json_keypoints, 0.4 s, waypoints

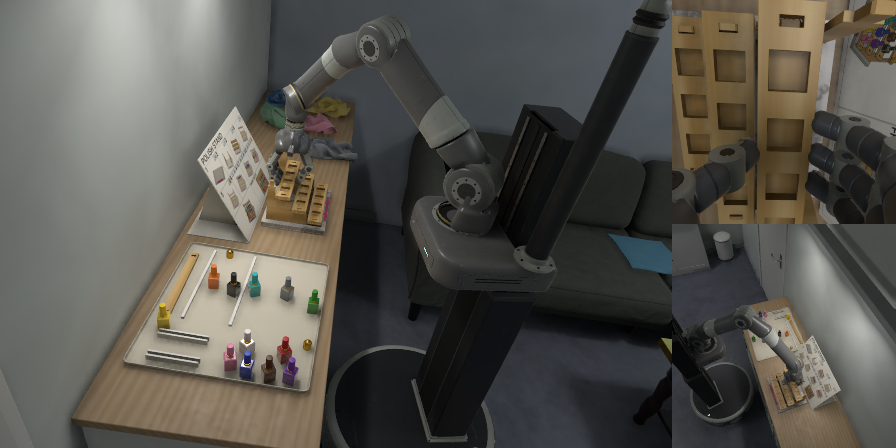R 468 -451 908, 3 -1 -100, 98 -18 3, 40, tips 0 -33 175, 30 31 178, 0 31 178, -30 30 178. Base. Camera 558 920 1687, -16 -81 -57, -99 10 13
{"arm": {"points": [464.2, -449.8, 1027.8, 438.3, -445.7, 906.9, 497.2, -456.2, 908.8], "thumb": [0.0, -32.6, 175.4], "index": [30.3, 30.6, 177.7], "middle": [0.0, 30.6, 177.9], "ring": [-30.3, 30.5, 178.0]}, "base": [0.0, 0.0, 0.000]}

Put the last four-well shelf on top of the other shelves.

{"arm": {"points": [464.2, -451.8, 1021.4, 444.9, -447.7, 900.9, 489.6, -455.5, 902.0], "thumb": [0.0, -8.8, 166.9], "index": [30.3, 16.7, 173.8], "middle": [0.0, 16.7, 173.9], "ring": [-30.3, 15.7, 174.0]}, "base": [0.2, 0.0, 0.000]}
